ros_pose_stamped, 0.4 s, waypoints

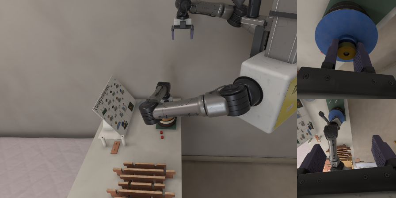R 546 29 574, 0 7 -100, -66 -75 -5, 94. L 543 197 126, 0 0 -100, -34 -94 0, 33. Base. Camera -307 816 987, 70 -41 -59, -57 -81 -12
right_pose: {position: {x: 0.5460, y: 0.0289, z: 0.5742}, orientation: {x: -0.936, y: 0.351, z: 0.014, w: 0.030}}
right_gripper: {position: 0.0940}
left_pose: {position: {x: 0.5426, y: 0.1968, z: 0.1259}, orientation: {x: -0.985, y: 0.172, z: -0.001, w: 0.002}}
left_gripper: {position: 0.0327}
base: {forward: 0.0000, left: 0.0000, turn_left: 0.000}

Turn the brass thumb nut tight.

right_pose: {position: {x: 0.5457, y: 0.0288, z: 0.5734}, orientation: {x: -0.936, y: 0.351, z: 0.014, w: 0.030}}
left_pose: {position: {x: 0.5417, y: 0.1963, z: 0.1263}, orientation: {x: -0.985, y: 0.172, z: -0.001, w: 0.002}}
left_gripper: {position: 0.0427}
base: {forward: -0.0002, left: 0.0001, turn_left: 0.000}
